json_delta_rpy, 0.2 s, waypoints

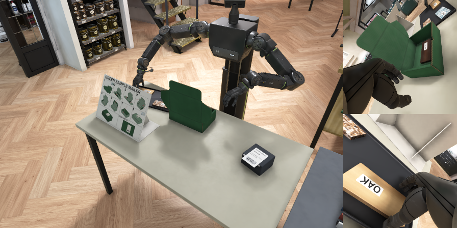R 489 -502 27, 0 0 -100, 98 17 0, 73, tips 12 -3 105, 18 82 105, 3 82 105, -11 82 102, -23 83 88. L 447 223 163, 25 -1 -97, -66 73 -18, 35, tips 12 -15 104, 18 -63 105, 3 -63 105, -11 -64 102, -23 -66 92. Base. Camera 1535 723 1023, -59 -52 -62, -63 77 -5

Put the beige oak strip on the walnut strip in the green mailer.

{"right": {"position": {"x": -6.0, "y": 17.1, "z": 0.0}, "rotation": {"roll": 0.1, "pitch": -0.2, "yaw": 0.4}, "grip": 0.78, "thumb": {"thumb_x": 0.0, "thumb_y": 5.0, "thumb_z": 0.5}, "index": {"index_x": 0.0, "index_y": -3.0, "index_z": 0.5}, "middle": {"middle_x": 0.0, "middle_y": -2.0, "middle_z": 0.0}, "ring": {"ring_x": 0.0, "ring_y": -3.0, "ring_z": 0.0}, "little": {"little_x": 0.0, "little_y": -2.1, "little_z": 1.1}}, "left": {"position": {"x": 0.0, "y": -0.1, "z": -0.1}, "thumb": {"thumb_x": 0.1, "thumb_y": 0.0, "thumb_z": 0.8}, "index": {"index_x": 0.3, "index_y": -0.5, "index_z": 0.2}, "middle": {"middle_x": 0.0, "middle_y": -0.1, "middle_z": 0.0}, "ring": {"ring_x": 0.0, "ring_y": -0.1, "ring_z": 0.0}, "little": {"little_x": -0.1, "little_y": -0.1, "little_z": 0.0}}, "base": {"forward": 0.1, "left": 0.1, "turn_left": 0.0}}
